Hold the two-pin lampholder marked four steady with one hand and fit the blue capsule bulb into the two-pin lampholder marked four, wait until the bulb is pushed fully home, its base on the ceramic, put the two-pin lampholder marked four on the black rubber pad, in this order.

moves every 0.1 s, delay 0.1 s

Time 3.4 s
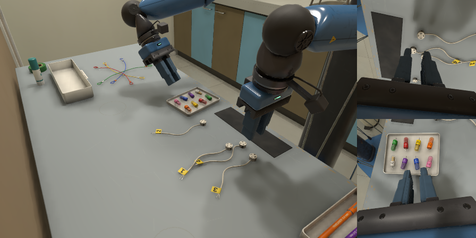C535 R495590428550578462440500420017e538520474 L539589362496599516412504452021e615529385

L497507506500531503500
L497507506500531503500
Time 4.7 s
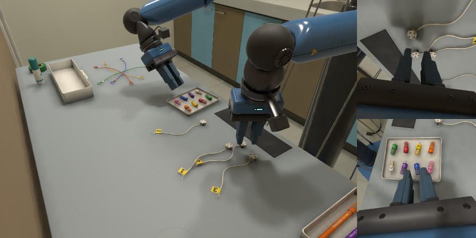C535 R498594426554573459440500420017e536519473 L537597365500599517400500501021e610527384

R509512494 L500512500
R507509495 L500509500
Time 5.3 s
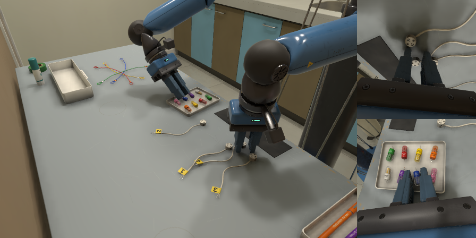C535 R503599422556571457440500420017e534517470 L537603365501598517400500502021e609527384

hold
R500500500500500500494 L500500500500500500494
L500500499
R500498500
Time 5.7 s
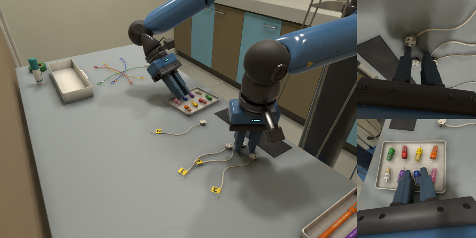C535 R503600422556571457440500420017e534517470 L537603365501599517400500502021e609527384

R500490500499499501500 L500500499
R500481499497497503496 L500500500500500500495
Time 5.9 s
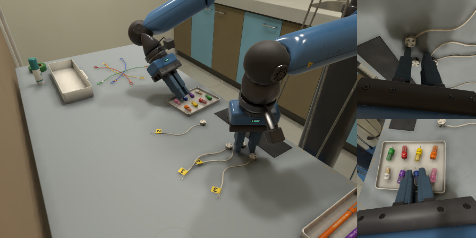C535 R502599422556571457440500420012e534517471 L537603365501599517400500502017e609527384

R502476498491492509500
R504476496485486515500
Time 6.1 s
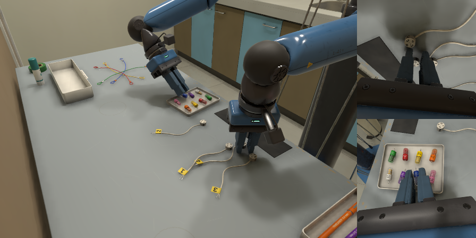C535 R502595422555571457441497419011e538519472 L537603365501598517400500502016e609527384

R509482491483484518500
R514488485483484518500 L500500500
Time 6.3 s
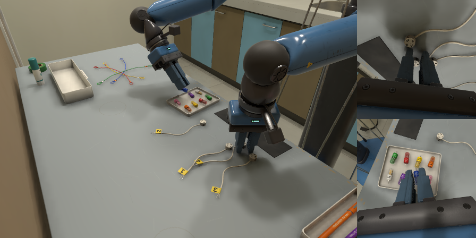C535 R503590421551573455451482415011e545523474 L537603365501598517400500502016e609527384

R517494482484483518500
R518499482484483519500
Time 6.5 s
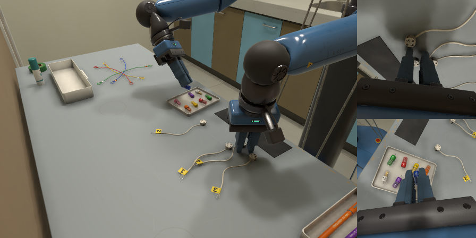C535 R506587418546574452465465413011e551527475 L537603365501598517400500502016e609527384

R518501482485483520500
R518501482486483520500
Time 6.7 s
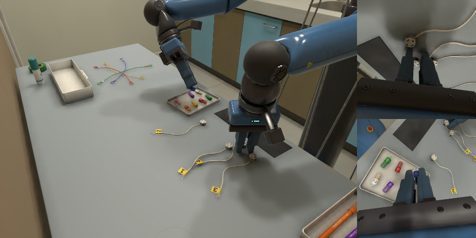C535 R509587414542575449483452414011e557529476 L537603365501598517400500502016e609527384

R518501482486483520500
R519502482487484520500
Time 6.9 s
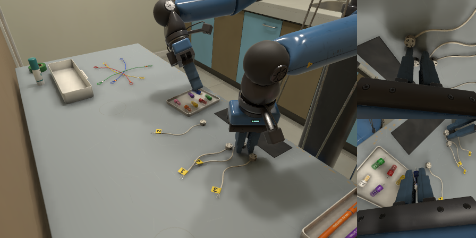C535 R513587410536577447503442419011e562530477 L537603365501598517400500502016e609527384

R518502482488484521500
R518502482488483521500
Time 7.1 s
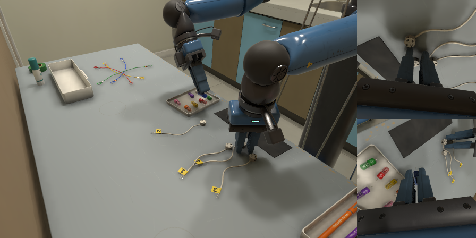C535 R517588406531577444523437426011e567532478 L537603365501598517400500502016e609527384

R518501482489483521500
R518501482490483522500
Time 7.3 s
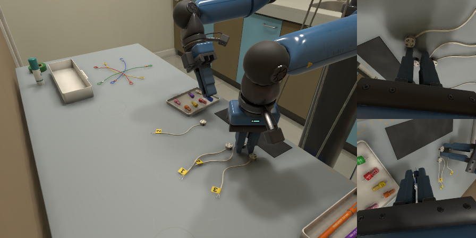C535 R521588402526577441542436436011e572533480 L537603365501598517400500502016e609527384

R518501483490484523500
R518501483491484523500
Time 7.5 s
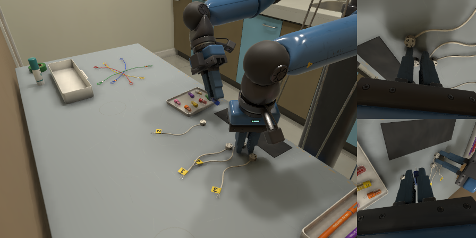C535 R525588397521577439561441447011e576533482 L537603365501598517400500502016e609527384

R517501482492483523500
R517502481492483523500
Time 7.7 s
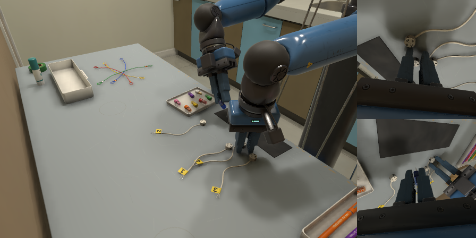C535 R529589393515576436577451459011e579534484 L537603365501598517400500502016e609527384

R516503481493484523500
R514503480493484523500
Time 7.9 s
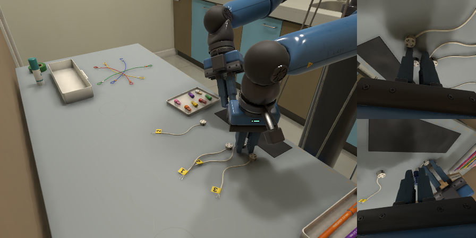C535 R532589389510575434589464472011e581534485 L537603365501598517400500502016e609527384

R512506479494485523500
R509508478495487521500
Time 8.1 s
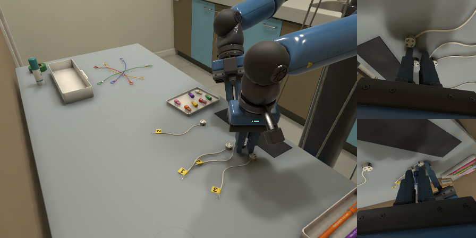C535 R535590384505573432597480485011e582534486 L537603365501598517400500502016e609527384

R505509476497492513500
R502511477
